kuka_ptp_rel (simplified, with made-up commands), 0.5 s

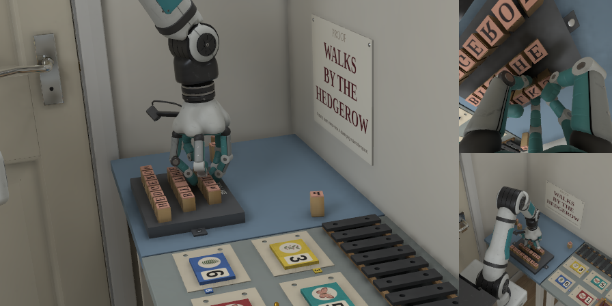R joints -15 34 113 -2 33 26, 532 126 38, 1 -1 -100, 99 -16 1, 16, tips 0 -23 146, 26 -9 108, 7 10 147, -7 10 147, -26 -8 108. Torso joints 670. Camera 107 -1126 559, 33 88 -34, 93 -37 -6

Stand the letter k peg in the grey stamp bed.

PTP_REL {A1 -0.06, A2 0.14, A3 -0.11, A4 -0.02, A5 -0.01, A6 0.06}
GRIP(34.5)
SET_thumb({thumb_x 0.0, thumb_y -21.4, thumb_z 4.1})
SET_middle({middle_x 7.2, middle_y 12.8, middle_z 3.3})
SET_ring({ring_x -7.6, ring_y 13.0, ring_z 3.6})
